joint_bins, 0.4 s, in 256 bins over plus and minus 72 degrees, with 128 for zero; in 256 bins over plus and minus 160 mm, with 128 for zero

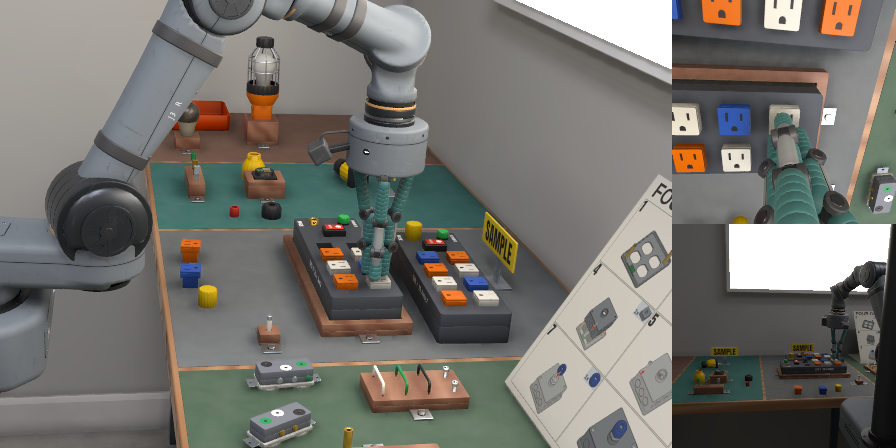R joints 7 -19 21 93 -22 78 -56, 571 58 896, 0 0 -100, 72 -70 0, 9. Torso joints 620. Base. Camera 229 -1182 1425, 21 91 -34, 98 -20 7

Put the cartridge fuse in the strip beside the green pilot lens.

133 124 105 150 128 129 126 37 128 128 128 128
